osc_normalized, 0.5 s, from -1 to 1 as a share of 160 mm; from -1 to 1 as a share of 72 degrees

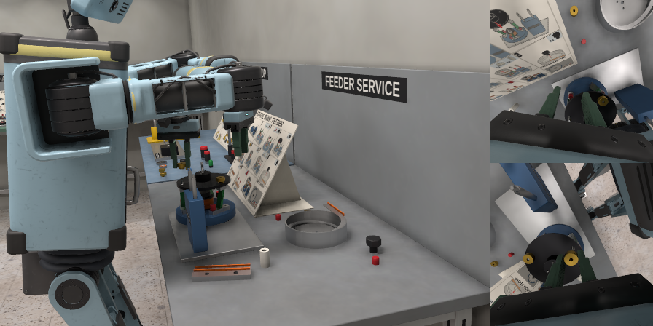R 222 89 192, -1 0 -100, -96 29 1, 25. L 403 117 202, 0 0 -100, -60 -80 0, 41. Base. Camera 101 -1165 494, 23 94 -24, 97 -25 -6

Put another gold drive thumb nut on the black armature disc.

[-0.020, 0.036, -0.011, 0.000, 0.005, 0.027, 0.98, -0.001, 0.003, 0.001, 0.000, 0.000, 0.000, 0.26, 0.000, 0.000, 0.000]
